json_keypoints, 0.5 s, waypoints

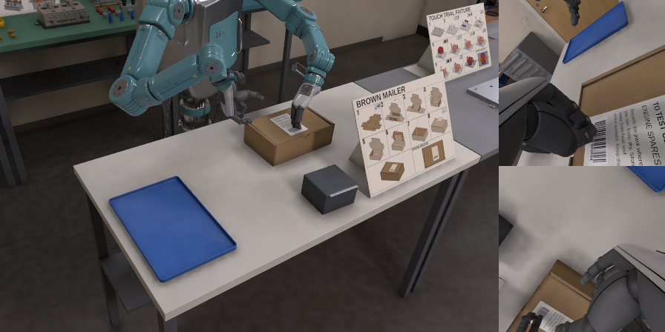R 412 -309 211, 51 76 -41, -26 -32 -91, 41, tips 15 8 124, 15 85 125, 6 43 74. L 495 -148 102, 0 -8 -100, -5 100 -8, 0, tips 13 -46 122, 22 -48 125, 4 -49 124. Base. Camera 920 -1398 905, -34 72 -60, 88 46 6
{"right": {"points": [350.5, -399.7, 260.0, 419.4, -299.0, 239.1, 403.8, -318.4, 183.3], "thumb": [14.8, 8.0, 124.4], "index": [15.3, 85.1, 125.4], "middle": [6.5, 43.1, 73.8]}, "left": {"points": [494.3, -137.6, 221.9, 494.2, -137.7, 101.5, 495.3, -157.6, 103.2], "thumb": [13.2, -45.9, 122.0], "index": [21.5, -48.5, 124.6], "middle": [4.3, -49.1, 124.2]}, "base": [0.0, 0.0, 0.000]}

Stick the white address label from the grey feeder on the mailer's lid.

{"right": {"points": [351.1, -399.0, 259.6, 420.0, -298.3, 238.6, 404.4, -317.7, 183.0], "thumb": [14.9, 8.0, 124.4], "index": [15.3, 85.3, 125.4], "middle": [6.4, 43.4, 73.1]}, "left": {"points": [497.1, -138.5, 207.4, 497.3, -138.7, 86.9, 498.4, -158.6, 88.7], "thumb": [18.7, -68.6, 111.0], "index": [19.2, -31.5, 116.3], "middle": [5.0, -40.2, 120.3]}, "base": [0.0, -0.1, 0.000]}
